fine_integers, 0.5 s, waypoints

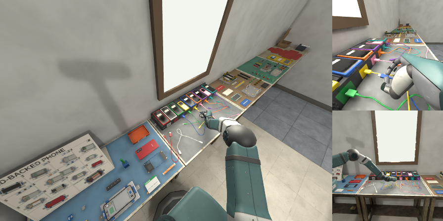R 611 522 49, 3 71 -70, 100 -5 -1, 1, tips 18 36 106, 20 58 109, 7 46 62. Base. Head 52 50. Camera -12 234 825, 40 51 -77, 79 -62 0
61149,52170,4853,-18067,-17130,-7474,78,1757,3612,10613,1971,5828,10875,654,4552,6204,0,0,0,9080,8726

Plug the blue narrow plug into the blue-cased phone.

61148,52178,4807,-18054,-17136,-7468,0,1928,4628,10016,2065,4770,10226,652,4558,6149,-2847,1,-3,9080,8726
